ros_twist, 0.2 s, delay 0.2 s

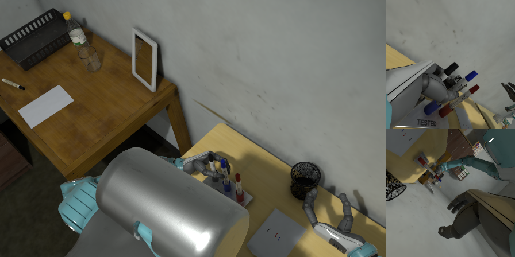R 456 -127 984, 88 47 6, -47 88 1, 50, tips 15 14 124, 21 79 126, 4 79 126. L 450 193 827, -6 -100 3, -100 6 2, 11, tips 14 -34 124, 21 -59 125, 4 -60 125. Base. Camera 1 -228 1836, 42 47 -78, 60 -79 -16

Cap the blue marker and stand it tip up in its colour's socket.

right_twist: {linear: {x: 0.000, y: 0.000, z: 0.000}, angular: {x: 0.00, y: 0.00, z: 0.00}}
right_gripper: {position: 0.050}
right_thumb: {thumb_x: 0.000, thumb_y: 0.000, thumb_z: 0.000}
right_index: {index_x: 0.000, index_y: 0.000, index_z: 0.000}
right_middle: {middle_x: 0.000, middle_y: 0.000, middle_z: 0.000}
left_twist: {linear: {x: -0.001, y: 0.000, z: -0.019}, angular: {x: 0.00, y: 0.00, z: 0.00}}
left_gripper: {position: 0.000}
left_thumb: {thumb_x: 0.000, thumb_y: 0.000, thumb_z: 0.000}
left_index: {index_x: 0.000, index_y: 0.000, index_z: 0.000}
left_middle: {middle_x: 0.000, middle_y: 0.000, middle_z: 0.000}
cmd_vel: {linear: {x: 0.000, y: 0.000}, angular: {z: 0.00}}
